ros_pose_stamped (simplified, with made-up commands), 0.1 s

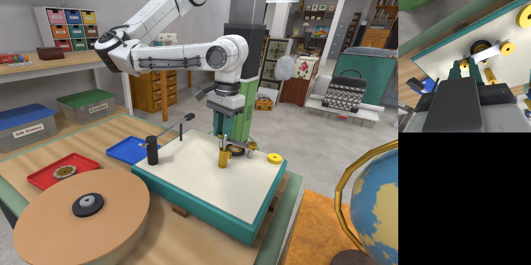R 526 324 919, 0 0 -100, 11 99 0, 23. Base. Camera 981 618 1208, -67 -57 -47, -66 75 4
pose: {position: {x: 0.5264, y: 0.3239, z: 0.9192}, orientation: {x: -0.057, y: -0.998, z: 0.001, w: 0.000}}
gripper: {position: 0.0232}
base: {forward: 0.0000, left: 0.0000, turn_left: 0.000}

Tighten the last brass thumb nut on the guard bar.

pose: {position: {x: 0.5266, y: 0.3241, z: 0.9199}, orientation: {x: -0.297, y: -0.955, z: 0.001, w: 0.001}}
gripper: {position: 0.0000}
